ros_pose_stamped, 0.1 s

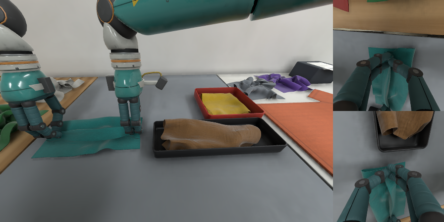R 413 81 23, -22 -1 -97, -97 -5 22, 0, tips 0 -6 146, 12 5 147, -12 6 147. L 399 286 23, -21 -1 -98, 97 6 -21, 0, tips 0 7 146, 12 -4 147, -12 -5 147. Base. Head 0 38. Camera 195 0 249, 79 0 -62, 0 -100 0
right_pose: {position: {x: 0.4133, y: 0.0806, z: 0.0229}, orientation: {x: 0.720, y: -0.685, z: -0.077, w: 0.081}}
right_gripper: {position: 0.0000}
right_thumb: {thumb_x: 0.0000, thumb_y: -0.0065, thumb_z: 0.1461}
right_index: {index_x: 0.0115, index_y: 0.0053, index_z: 0.1468}
right_middle: {middle_x: -0.0115, middle_y: 0.0055, middle_z: 0.1471}
left_pose: {position: {x: 0.3991, y: 0.2861, z: 0.0232}, orientation: {x: -0.680, y: -0.726, z: 0.078, w: 0.074}}
left_gripper: {position: 0.0000}
left_thumb: {thumb_x: 0.0000, thumb_y: 0.0073, thumb_z: 0.1458}
left_index: {index_x: 0.0115, index_y: -0.0042, index_z: 0.1470}
left_middle: {middle_x: -0.0115, middle_y: -0.0045, middle_z: 0.1470}
base: {forward: 0.0000, left: 0.0000, turn_left: 0.000}
head: {pan: 0.001, tilt: 0.663}

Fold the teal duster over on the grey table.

right_pose: {position: {x: 0.4122, y: 0.0800, z: 0.0210}, orientation: {x: 0.723, y: -0.688, z: -0.044, w: 0.044}}
right_thumb: {thumb_x: 0.0000, thumb_y: 0.0105, thumb_z: 0.1374}
right_index: {index_x: 0.0115, index_y: -0.0058, index_z: 0.1418}
right_middle: {middle_x: -0.0115, middle_y: -0.0084, middle_z: 0.1404}
left_pose: {position: {x: 0.3973, y: 0.2852, z: 0.0209}, orientation: {x: -0.682, y: -0.729, z: 0.044, w: 0.041}}
left_gripper: {position: 0.0003}
left_thumb: {thumb_x: 0.0000, thumb_y: -0.0100, thumb_z: 0.1372}
left_index: {index_x: 0.0115, index_y: 0.0094, index_z: 0.1405}
left_middle: {middle_x: -0.0115, middle_y: 0.0088, middle_z: 0.1405}
base: {forward: -0.0001, left: 0.0001, turn_left: 0.000}
